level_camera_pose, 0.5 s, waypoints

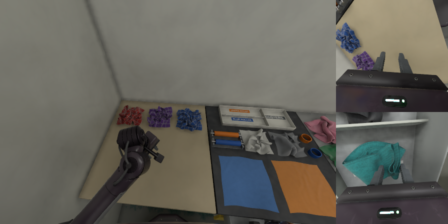R 377 921 3, -19 98 2, -98 -19 9, 40. L -69 570 268, 20 95 23, -63 30 -71, 34. Base. Head 0 49. Camera 1600, 0 75 66, 100 0 0
R594730251481598502402481509040 L483642317520595523437530429034 B500500500 E500500

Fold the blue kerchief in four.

R597697245501599511400500509040
